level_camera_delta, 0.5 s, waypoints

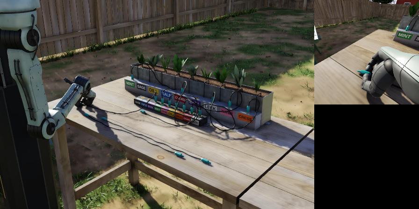R -464 762 1868, -46 86 24, 46 0 89, 1, tips 22 40 128, 25 67 130, 8 52 84, -13 49 74. Base. Camera 760, -1 38 92, 100 3 0

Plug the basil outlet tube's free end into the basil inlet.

R502479499501500499499t502510497i502490496m500501493r500502494 B500500500
